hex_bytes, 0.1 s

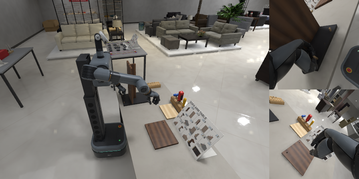R 129 700 858, 2 100 0, 87 -1 50, 12, tips 17 32 124, 25 61 125, 6 61 125, -14 62 121. L -171 1052 1435, -1 100 0, -93 -1 36, 0, tips 17 -35 107, 25 -56 109, 6 -44 66, -13 -41 59. Base. Camera 1799, -1 56 83, 100 1 0

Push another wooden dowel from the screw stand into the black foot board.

800800800800800800DEB8008008008008008008008008008008008008018007C3813804800F808008178008017DE7FF800800800800800800800800800
